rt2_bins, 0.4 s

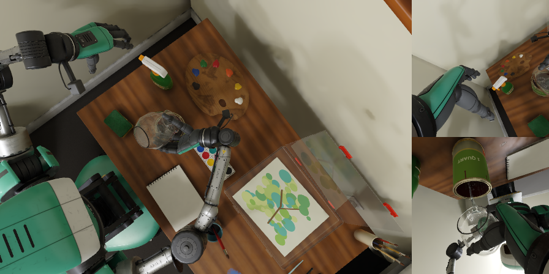R 524 67 995, -49 86 13, -56 -19 -81, 96, tips 16 -8 124, 21 107 124, 4 109 125, -13 108 121, -28 99 105. L 535 266 1174, 0 0 -100, -100 0 0, 96, tips 15 12 123, 21 -106 124, 4 -106 125, -13 -107 122, -28 -104 102. Camera 570 -90 1980, 5 5 -100, 80 -60 1

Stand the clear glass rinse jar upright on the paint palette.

0 129 128 128 128 131 125 27 128 128 128 128 128 128 128 128 128 128 128 128 128 128 128 128 128 128 128 128 128 0 128 128 128 128 128 128 128 128 128 128 128 128 128 128 128
